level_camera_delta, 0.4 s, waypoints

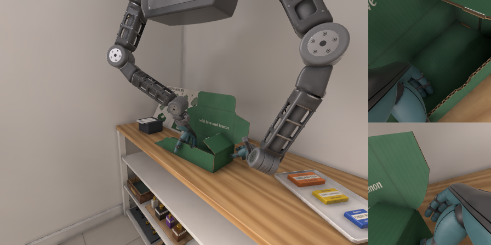R 237 354 728, -52 50 69, 76 -9 64, 38, tips 12 22 124, 24 75 125, 6 75 126, -10 40 66. L 14 379 787, -27 94 -21, -75 -35 -56, 67, tips 15 3 124, 22 -78 124, 6 -81 124, -10 -41 65. Base. Camera 1185, 1 29 96, 100 -3 0

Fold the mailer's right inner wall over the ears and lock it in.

R486492489505524472511t511490501i500500500m500499500r500500500 L491512498498501504506t501497501i502490501m500494501r500500499 B500500500
